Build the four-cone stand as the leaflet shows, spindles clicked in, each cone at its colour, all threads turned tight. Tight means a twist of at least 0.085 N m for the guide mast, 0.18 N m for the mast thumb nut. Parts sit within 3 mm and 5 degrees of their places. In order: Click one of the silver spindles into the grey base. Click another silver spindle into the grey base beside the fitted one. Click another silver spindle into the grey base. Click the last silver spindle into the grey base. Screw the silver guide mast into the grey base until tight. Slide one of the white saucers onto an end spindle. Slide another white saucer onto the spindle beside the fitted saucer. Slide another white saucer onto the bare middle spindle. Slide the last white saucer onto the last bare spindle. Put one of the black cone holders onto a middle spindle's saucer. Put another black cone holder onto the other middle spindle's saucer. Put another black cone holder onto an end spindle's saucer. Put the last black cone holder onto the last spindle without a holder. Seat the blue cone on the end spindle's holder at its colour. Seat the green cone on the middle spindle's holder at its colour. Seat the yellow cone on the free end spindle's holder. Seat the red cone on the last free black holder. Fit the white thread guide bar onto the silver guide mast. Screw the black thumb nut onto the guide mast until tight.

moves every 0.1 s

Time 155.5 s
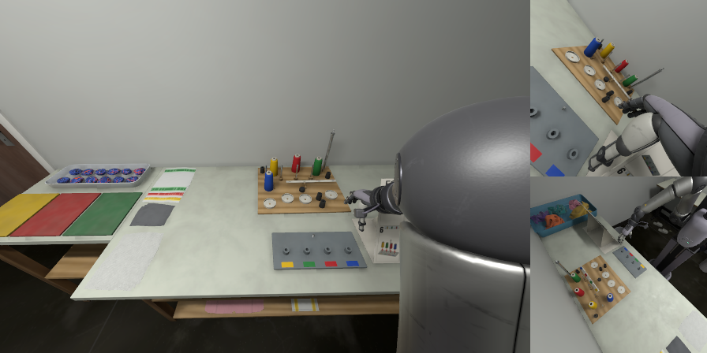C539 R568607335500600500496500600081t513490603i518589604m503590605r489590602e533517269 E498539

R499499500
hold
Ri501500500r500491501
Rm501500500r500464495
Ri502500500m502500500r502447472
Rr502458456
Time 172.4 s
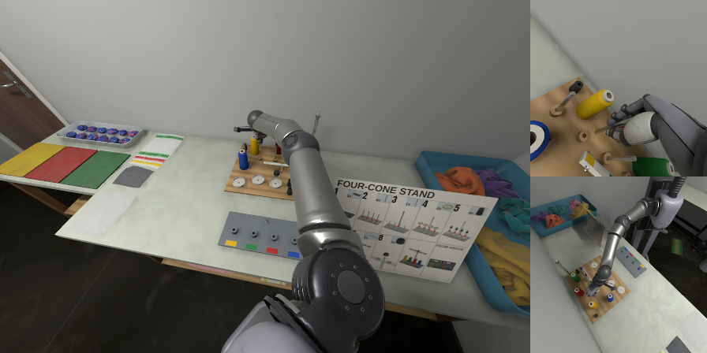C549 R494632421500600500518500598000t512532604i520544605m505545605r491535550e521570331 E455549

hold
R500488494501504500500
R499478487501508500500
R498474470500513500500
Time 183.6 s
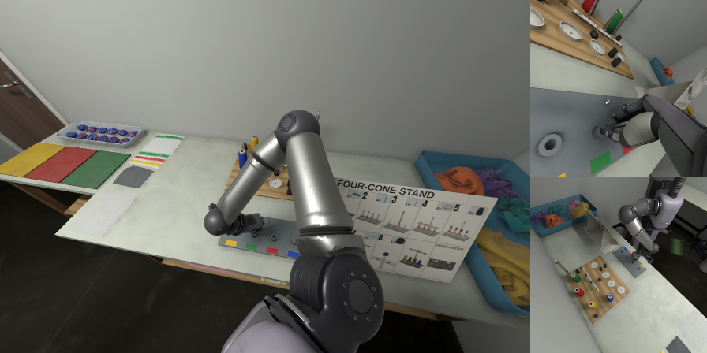C549 R490648318501600501587499549002t513530604i519544605m505545605r492534554e517555328 E455549

R500498499i500499500r500500498
R500495499t500504499r500501498
R500491499
R500488499
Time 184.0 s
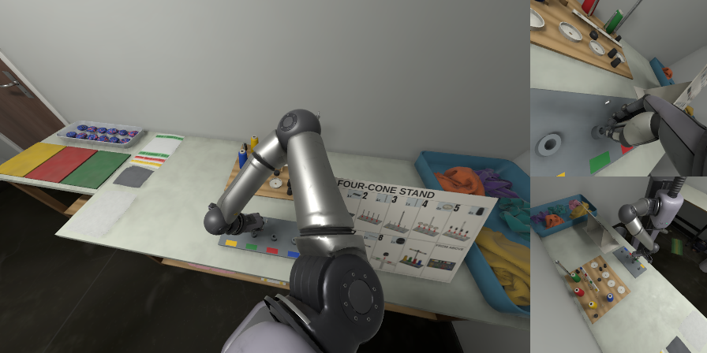C549 R490647318501600501587499549002t513530605i520544605m505545605r491535552e518554328 E455549

R500485499
R500482499
R500483499
R500485499
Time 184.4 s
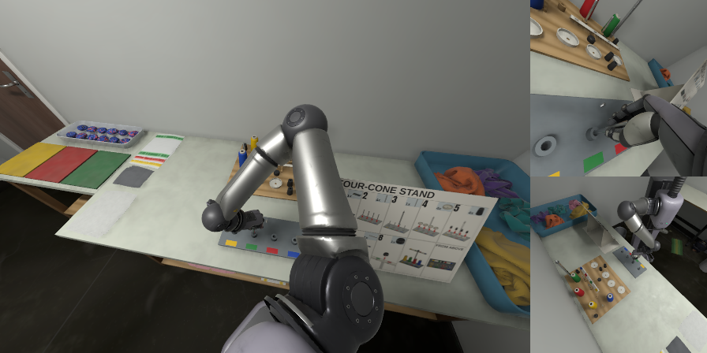C549 R490642318501600501587499549002t513530605i520544605m505545605r491535551e521551328 E455549

R500490499500500500500
hold
hold
hold
R499500499m500499499
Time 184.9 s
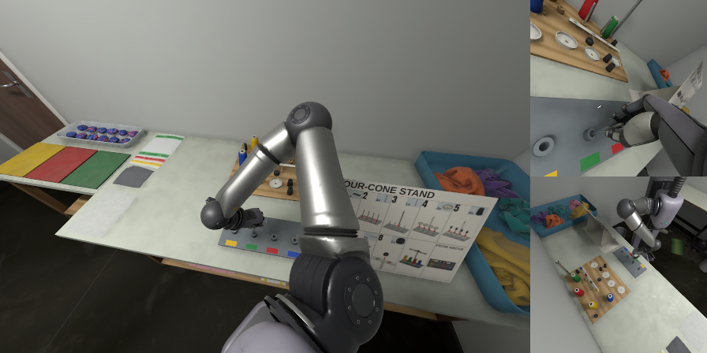C549 R490640318501600500587499549002t513530605i520544605m505544605r491535551e522550327 E455549

R499499499t500501500
Rt500499500i500501500m500501500
Rt500498500i500502500m500502500
Rt500497500i500504500m500503500
Rt500495500i500505500m500504500
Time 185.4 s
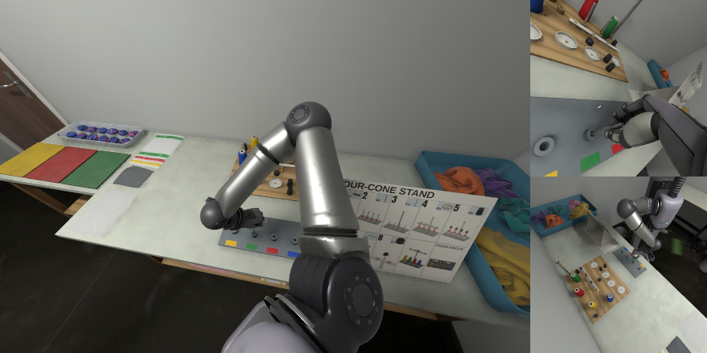C549 R490640318501600501587499549006t512528605i520546605m506547605r491535551e521550327 E455549

Rt500494500i500509500m500509500r500499502
Rt500496500r500499503
Rm500505500
Rr500500502
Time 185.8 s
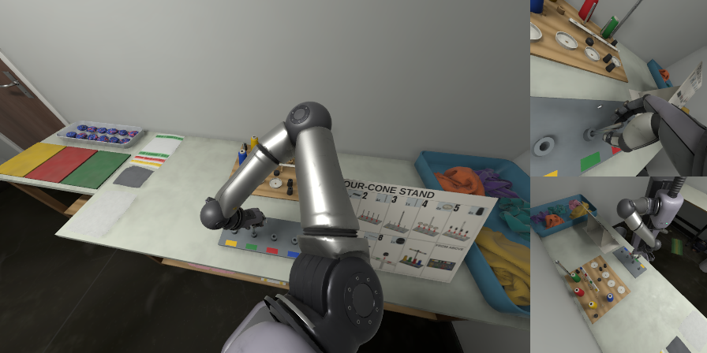C549 R490640318501600500587499549020t512523605i520555605m506555605r492534554e522550327 E455549

hold
R500499499
R500497499t500501500
R500489499
R500478500
R502466508500497500500
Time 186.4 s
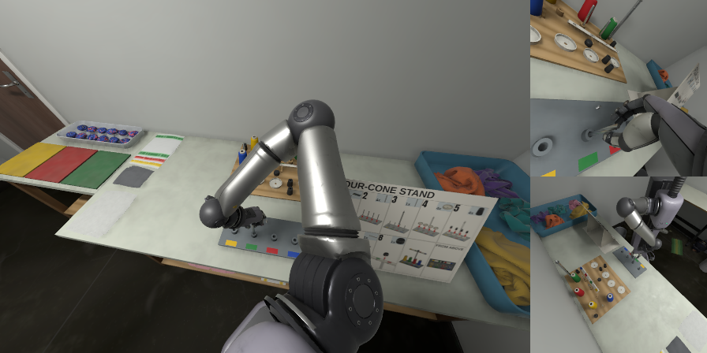C549 R490637318501600500587499549019t512524605i520555605m506555605r492534555e523548326 E455549

R504458518500493500500e537487493
R508461534500491500500
R512471549500490500500
R514482560500490500500
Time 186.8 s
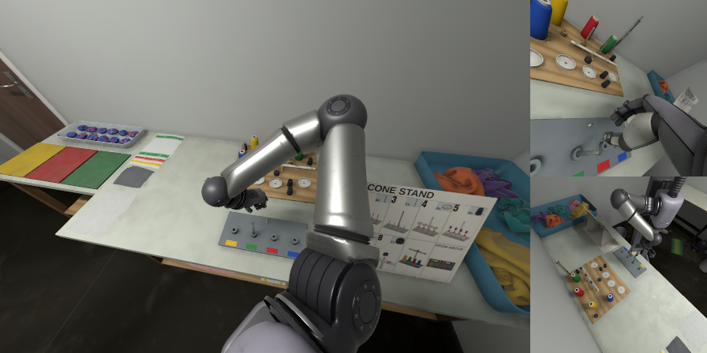C549 R492624329500600500582500557019t512524605i520555605m506555605r492534555e537546324 E455549

R515490565500491500500
R515495566501491500500
R516498567501492500500
R516499567501492500500
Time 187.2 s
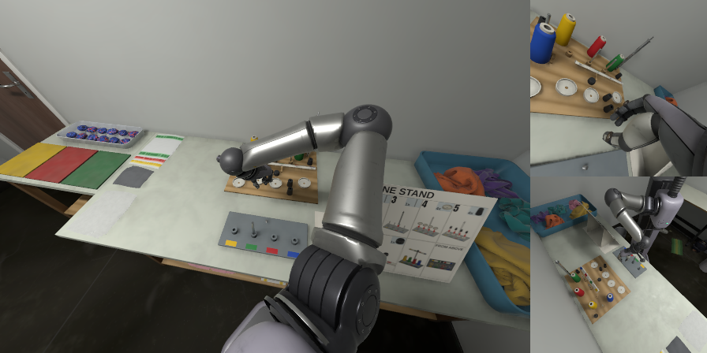C549 R497622351500600499575501566019t512524605i520555605m506555605r492534555e548550323 E455549

R516499568501492500500
R516498568501492500500
R516498568501492500500
R516498567501492500500
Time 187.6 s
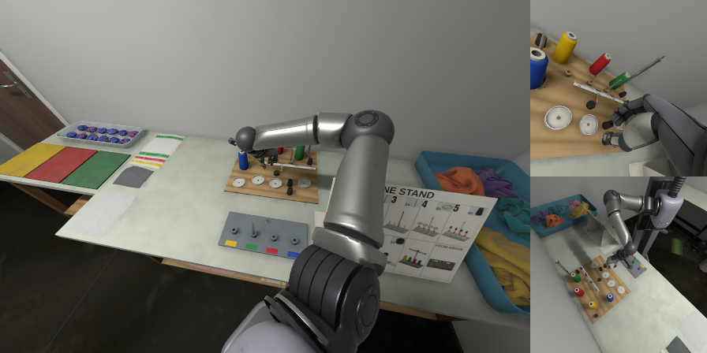C549 R503621375500600499569501572019t512524605i520555605m506555605r492534555e550552323 E455549

R515499567501492500500
R515499568501491500500
R514501568502491500500
R514506566502490500500
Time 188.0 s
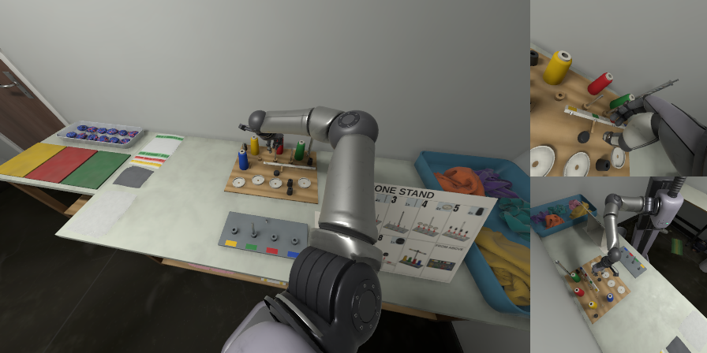C549 R509622398500600499562501579019t512524605i520555605m506555605r492534555e543554326 E455549

R513512563502489500500
R510519549501490500500
R506523532502491500500
R502518515
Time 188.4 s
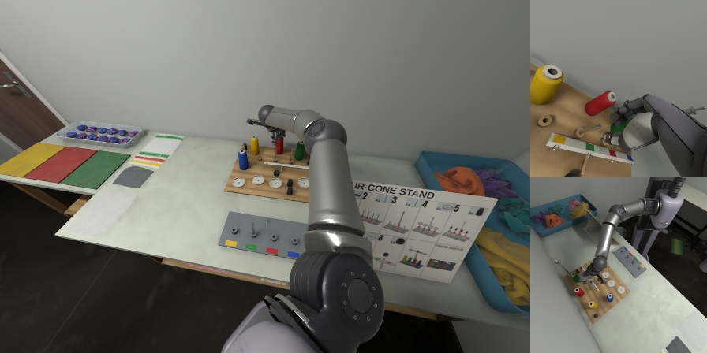C549 R513627416500600499552501585019t512524605i520555605m506555605r492534555e533562330 E455549

R500509505
R499502501501499500500
hold
R499499499
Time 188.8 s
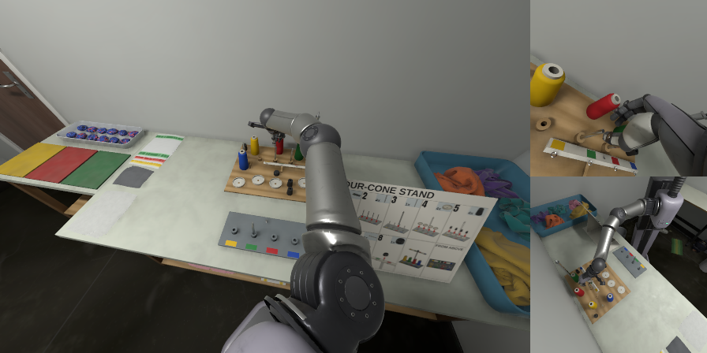C549 R513630418500600500550500587019t512524605i520555605m506555605r492534555e531564330 E455549

hold
hold
hold
R500508498
R500518498
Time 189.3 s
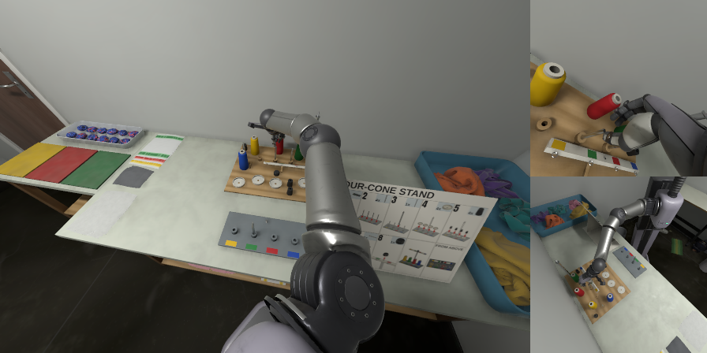C549 R513631418500600500550500587019t512524605i520555605m506555605r492534555e531564330 E455549

R500527498
R500531498
R500531498
R500528498
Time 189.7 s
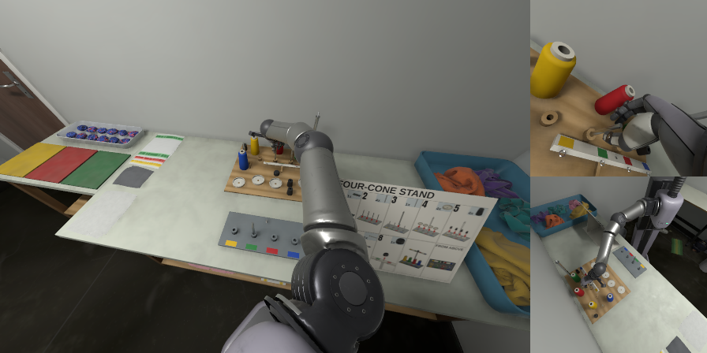C549 R513642417500600500550500587019t512524605i520555605m506555605r492534555e529569331 E455549

R499524499
R499520499
R500513499
hold
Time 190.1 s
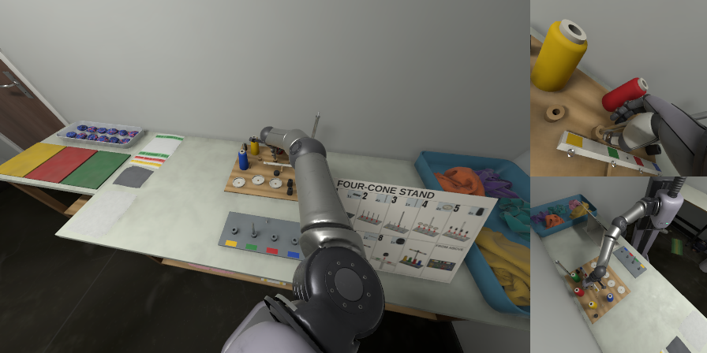C549 R513649418500600500550500587019t512524605i520555605m506555605r492534555e526574331 E455549

hold
Rt500505500i500497500m500496500
Rt500506500i500496500m500495500
Rt500506500i500496500m500495500
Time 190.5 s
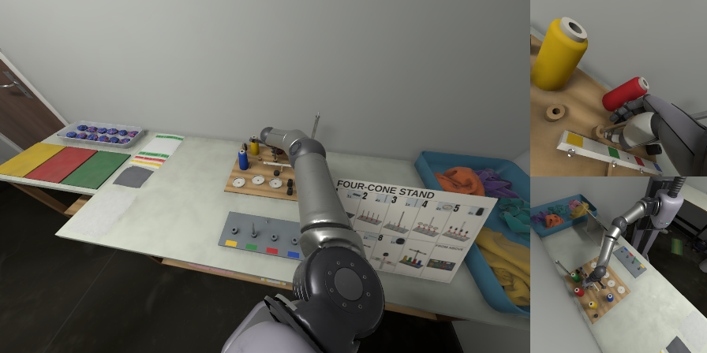C549 R513649418500600500550500587011t512528605i520552605m506551605r492534555e526575331 E455549

Rt500506500i500495500m500495500
Rt500506500i500495500m500495500
Rt500506500i500495500m500495500
Rt500500499i500495500m500495500
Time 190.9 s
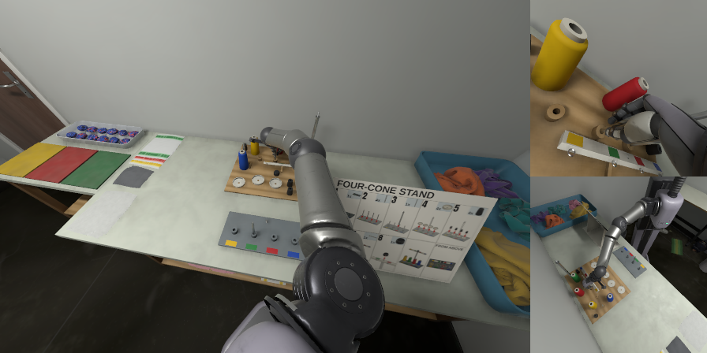C549 R513649418500600500550500587002t512532606i520547606m506546606r492534555e526575331 E455549

Ri500495500m500499500
Rt500508498i500499499m500498499
Rt501512497i499500499m499498498r500500498
Rt501510498
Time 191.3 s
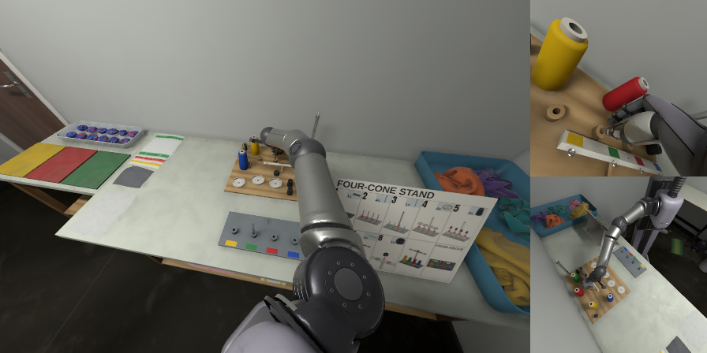C549 R513649418500600500550500587000t513533605i520546605m505546605r492534554e526575331 E455549

Rr500500498
Rt500507498i500497499m500498499r500500498
R500494499
R500484499t500508498r500501498
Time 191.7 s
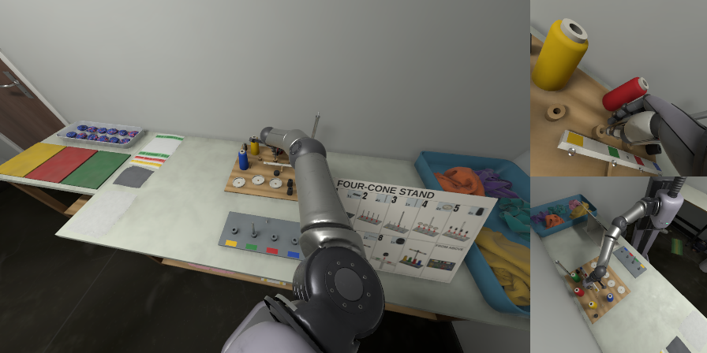C549 R513648417500600500550500587000t512533605i520546605m505546605r492534552e526574331 E455549

R500474497500501500500
R500467492500503500500
R499464480500507500500
R498464465500513500500
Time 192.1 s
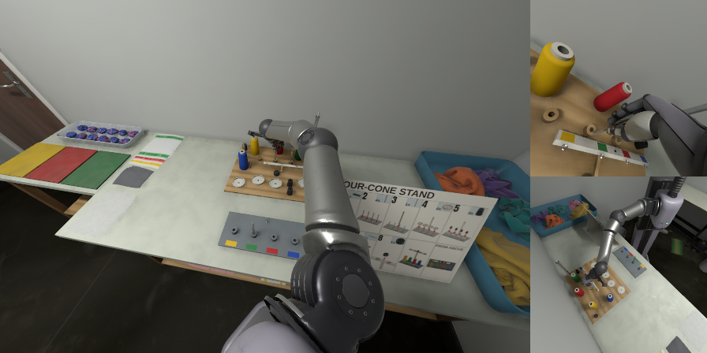C549 R513638414500600500554500584000t512535605i521546605m505546605r491535551e531567331 E455549

R498466452500518500500
R497470443500521500500
R497475439500522500500
R497482436500521500500
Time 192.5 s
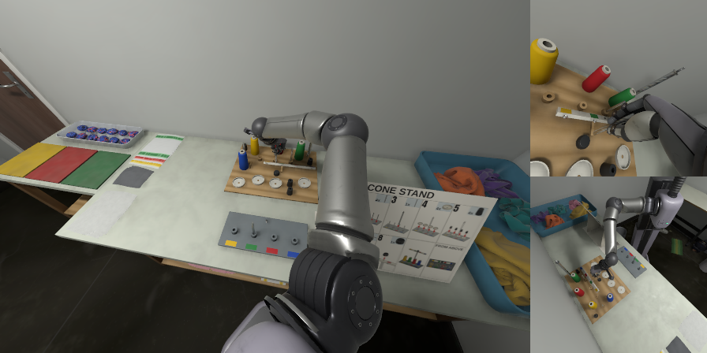C549 R512628395500600501573500568000t512536605i521546605m505546605r491535551e541556327 E455549

R497488434499520500500e527493489
R497493432499518500500
R497497432499516500500
R496501432499515499500
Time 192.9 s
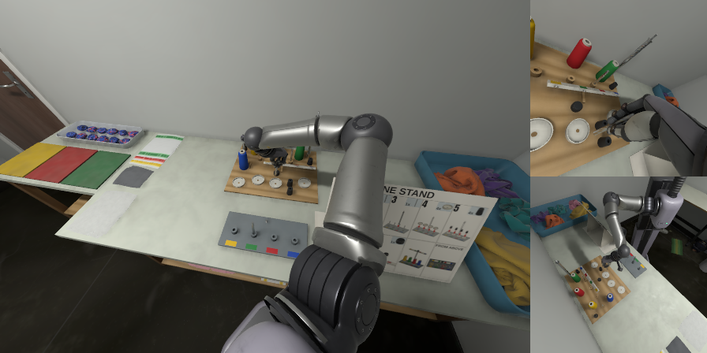C549 R511626372499600501585500552000t512536605i521546605m505546605r491535551e550554323 E455549

R496504432499514499500
R496507432499513499500
R497508432499512500500
R497510432499512500500
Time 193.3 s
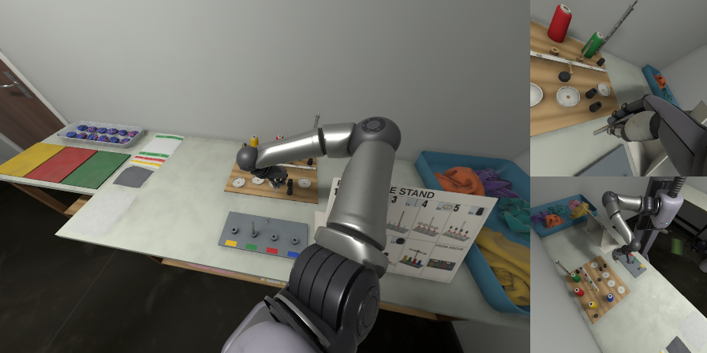C549 R510628350500600501592500538000t512536605i521546605m505546605r491535551e554555322 E455549

R497512433499512500500
R497514434499512500500
R497517435499512500500
R497522437499511500500
